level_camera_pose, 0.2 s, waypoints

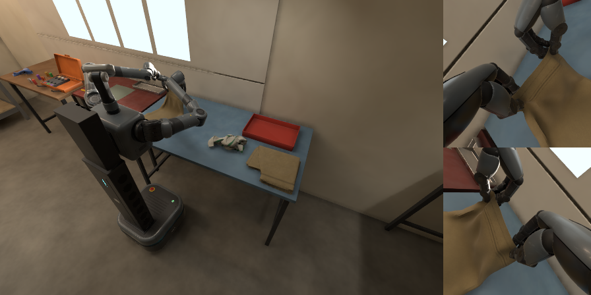R -307 786 1386, 0 100 3, -6 -3 100, 0, tips 17 37 124, 24 55 126, 6 52 126, -13 48 121. L -418 786 1451, 2 100 2, -86 3 -51, 0, tips 17 -41 122, 24 -56 124, 6 -53 125, -13 -48 121. Base. Camera 965, 1 70 71, 100 -1 0
R423697596500600503494497600000t500500500i500500500m500500500r500500500 L396697613502600502414503449000t500500500i500500500m500500500r500500500 B500500500

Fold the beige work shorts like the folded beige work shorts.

R421693592500600505495495600000t504529486i498480490m500487493 L393693609504600502414505449000t503474488i499516494m500511494
